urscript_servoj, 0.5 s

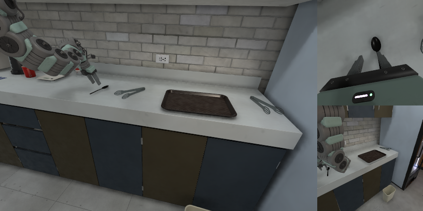R joints -25 3 22 28 27 -33 50, 644 47 56, 41 -11 -90, -26 -97 0, 50. Torso joints 463. Base. Camera -315 -620 438, 87 17 -46, 21 -98 4
servoj([-0.4362, 0.0543, 0.3814, 0.4825, 0.4745, -0.5719, 0.8659])
rq_move(139)
set_torso([0.463])
set_base([0.000, 0.000, 0.0000])

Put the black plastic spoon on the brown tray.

servoj([-0.4237, 0.0566, 0.3848, 0.4892, 0.4886, -0.5796, 0.8678])
set_torso([0.439])
